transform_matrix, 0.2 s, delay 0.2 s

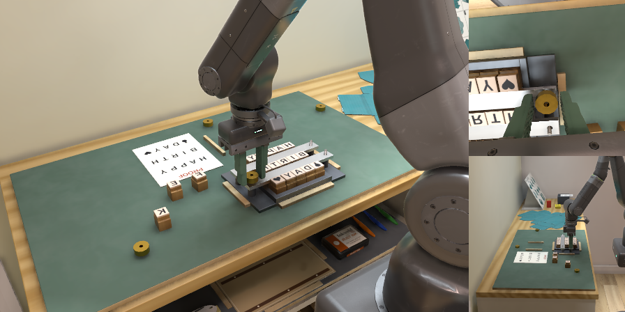R 434 65 67, 0 0 -100, -2 100 0, 32. Base. Camera -143 423 528, 74 -42 -52, -51 -86 -3
matrix: -1.000 -0.017 0.002 0.434 -0.017 1.000 -0.004 0.065 -0.002 -0.004 -1.000 0.067; gripper: 0.032
base: 0.000 0.000 0.000

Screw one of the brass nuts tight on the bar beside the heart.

matrix: -1.000 -0.016 0.003 0.434 -0.016 1.000 -0.003 0.065 -0.003 -0.003 -1.000 0.067; gripper: 0.000
